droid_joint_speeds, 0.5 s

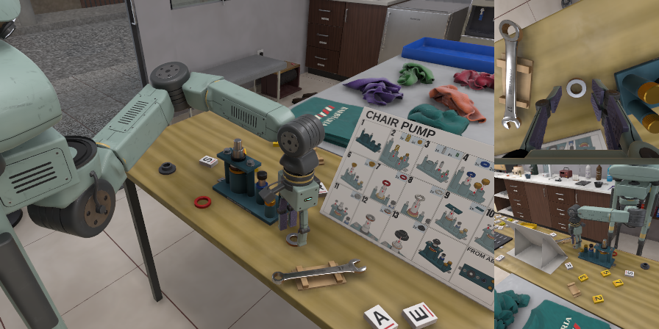R joints -27 106 87 116 74 85 112, 590 -236 35, 0 0 -100, 36 93 0, 52. Torso joints 579. Base. Camera 106 -588 598, 58 61 -54, 71 -70 -2

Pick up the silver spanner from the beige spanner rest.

[0.27, 0.07, -0.10, -0.06, -0.11, 0.07, 0.06, 0.72, -0.001, 0.000, 0.000, 0.000]
